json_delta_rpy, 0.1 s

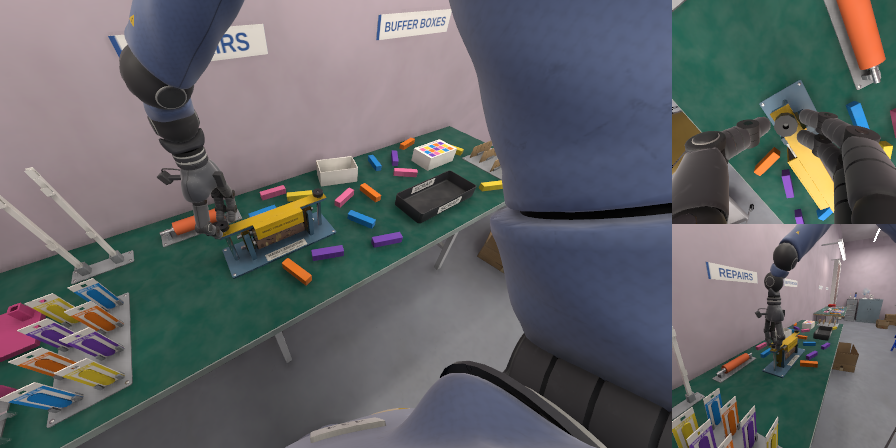R 660 76 918, 0 1 -100, 92 -40 0, 36, tips 0 -30 176, 15 29 178, -15 29 178. Base. Camera 131 -31 1371, 66 -26 -71, -36 -93 0

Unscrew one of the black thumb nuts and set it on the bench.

{"arm": {"position": {"x": 0.7, "y": -0.6, "z": -0.3}, "rotation": {"roll": 0.0, "pitch": 0.0, "yaw": -11.0}}}
